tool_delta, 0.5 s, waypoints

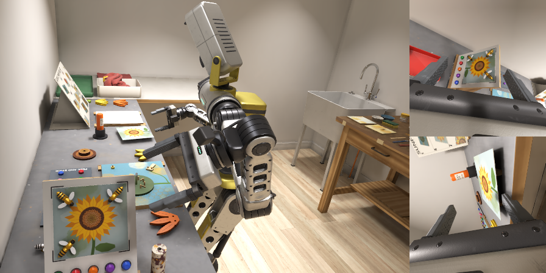R -196 586 1493, -86 25 -44, 22 97 12, 90. L -63 309 494, -86 51 -3, -27 -41 87, 110. Base. Camera 660, 5 39 92, 99 -12 0

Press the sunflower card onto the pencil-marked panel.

R502502532500500500500 L500500499 B500500500
